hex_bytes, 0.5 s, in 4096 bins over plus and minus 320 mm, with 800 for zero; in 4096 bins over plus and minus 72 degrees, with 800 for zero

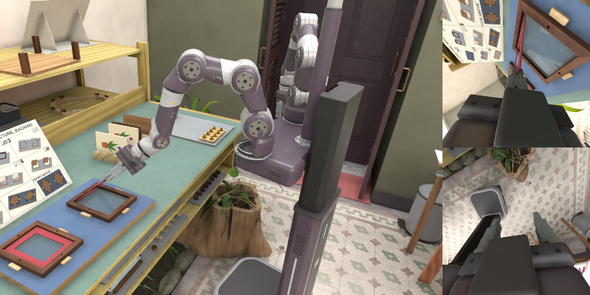R 352 614 1598, 0 100 1, 58 -1 81, 71. L -347 644 976, -76 61 -21, 65 70 -29, 2. Base. Camera 786, 3 46 89, 100 -6 0

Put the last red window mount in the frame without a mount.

8007FC7FE8008008003DC8028028037F57FA7FFBD8800800800
